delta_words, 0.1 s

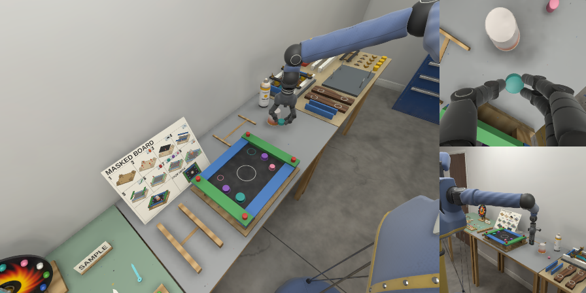R 291 780 883, -1 100 1, 98 1 -20, 29, tips 0 -25 176, 15 26 178, -15 26 177. Base. Camera 1773, -5 74 67, 100 7 0

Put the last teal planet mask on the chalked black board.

R left 32 up 24 near 31 tipnear 1 cw 2 close 15t500513496i500489497m500490497 B500500500
